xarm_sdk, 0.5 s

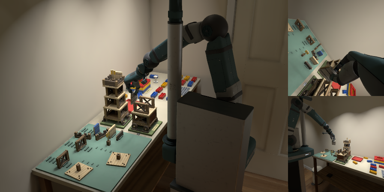R 131 515 284, 25 7 -96, -19 98 3, 0, tips 15 37 124, 16 56 125, 7 45 63. Base. Camera -948 -328 931, 73 53 -44, 57 -82 -3
arm.set_servo_cartesian([130.8, 514.9, 283.7, 178.4, 15.3, -169.5])
arm.set_gripper_position(0)
arm.move_thumb(15.3, 36.5, 124.0)
arm.move_index(16.1, 55.9, 125.4)
arm.move_middle(6.7, 44.8, 62.6)
base.move(0.0, 0.0, 0.0)

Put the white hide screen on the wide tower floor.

arm.set_servo_cartesian([130.1, 515.0, 283.8, 178.5, 15.4, -169.5])
arm.move_thumb(16.4, 44.5, 121.8)
arm.move_index(17.4, 47.7, 122.7)
arm.move_middle(6.7, 44.7, 62.4)
base.move(97.7, -0.8, -1.1)
